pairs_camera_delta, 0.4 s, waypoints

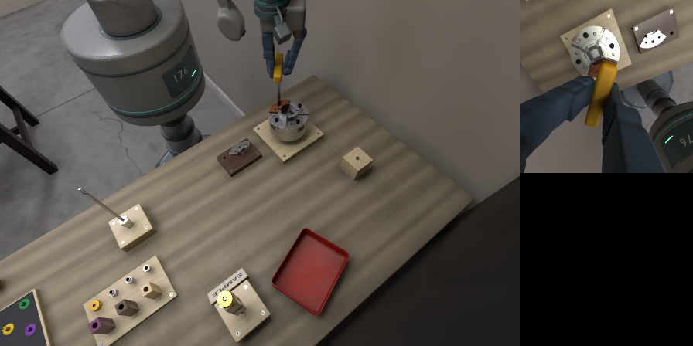R 34 -233 622, 7 50 86, -99 -4 11, 16. Base. Camera 621, -7 -50 -86

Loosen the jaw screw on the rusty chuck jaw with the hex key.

position x=+1 y=+5 z=-3 rotation rx=-3.2 ry=-23.2 rz=-38.2 grip=-16 | base forward=+0 left=+0 turn_left=+0.0
